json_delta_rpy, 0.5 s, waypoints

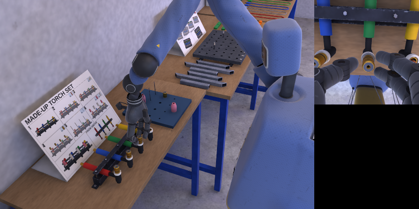R 566 127 90, 0 -1 -100, 7 -100 1, 27, tips 0 -26 176, 15 24 178, -15 24 178. Base. Camera -79 963 998, 45 -68 -58, -86 -52 -5

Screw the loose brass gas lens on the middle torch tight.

{"arm": {"position": {"x": -2.9, "y": -1.8, "z": -0.5}, "rotation": {"roll": 0.0, "pitch": 0.1, "yaw": 57.5}, "grip": 0.14, "thumb": {"thumb_x": 0.0, "thumb_y": 5.0, "thumb_z": 0.0}, "index": {"index_x": 0.0, "index_y": -5.0, "index_z": 0.0}, "middle": {"middle_x": 0.0, "middle_y": -4.0, "middle_z": 0.0}}}
